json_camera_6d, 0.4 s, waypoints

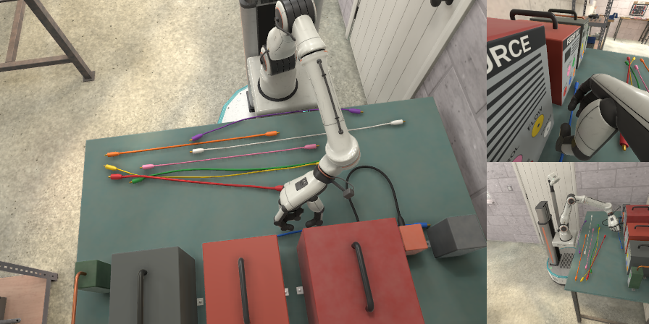R 176 208 1143, 13 80 58, -99 14 3, 18, tips 24 39 154, 24 95 156, 9 62 105, -14 57 94, -30 56 84. Base. Camera 2021, -7 -40 -92
{"arm": {"position": [0.176, 0.208, 1.143], "rotation": [0.058, 0.582, -0.811, -0.990, 0.137, 0.028], "gripper": 0.018, "thumb": [0.024, 0.039, 0.154], "index": [0.024, 0.095, 0.156], "middle": [0.009, 0.062, 0.105], "ring": [-0.014, 0.057, 0.094], "little": [-0.030, 0.056, 0.084]}, "base": [0.000, 0.000, 0.000]}

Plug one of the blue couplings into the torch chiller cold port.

{"arm": {"position": [0.052, 0.221, 1.158], "rotation": [0.056, 0.585, -0.809, -0.992, 0.128, 0.024], "gripper": 0.018, "thumb": [0.024, 0.039, 0.154], "index": [0.024, 0.095, 0.156], "middle": [0.009, 0.062, 0.105], "ring": [-0.014, 0.057, 0.093], "little": [-0.030, 0.056, 0.084]}, "base": [0.000, 0.000, 0.000]}
